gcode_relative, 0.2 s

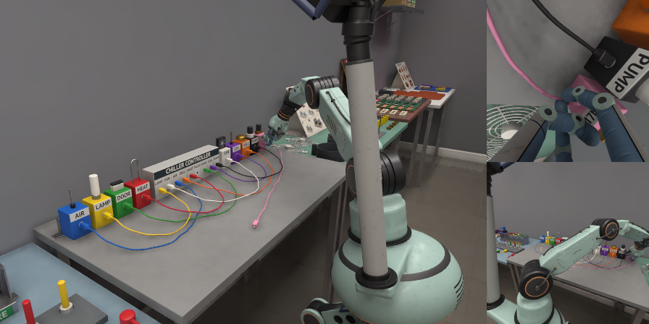R 565 -465 864, 47 1 -88, 88 0 47, 16, tips 0 28 100, 8 -6 142, -9 -6 142. Base. Camera -253 933 1354, 53 -77 -34, -82 -57 1

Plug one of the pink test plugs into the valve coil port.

G91 G1 X-3.0 Y-0.5 Z0.1 A0.0 B0.0 C0.0 S1.5
M100 (thumb) 0.0 0.1 0.9
M100 (index) 0.5 0.9 1.1
